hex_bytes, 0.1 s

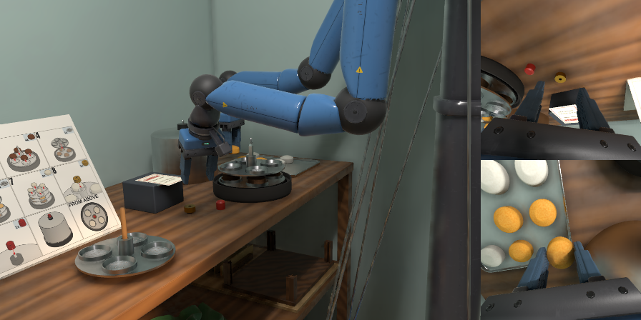R -39 320 1616, 0 100 0, -52 0 -85, 43. L -112 284 1113, -18 91 38, -91 0 -41, 52. Base. Camera 398, -1 22 98, 100 4 0

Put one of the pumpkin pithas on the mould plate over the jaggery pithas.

87D8D37C58008008008FA800800800800800800714800800800
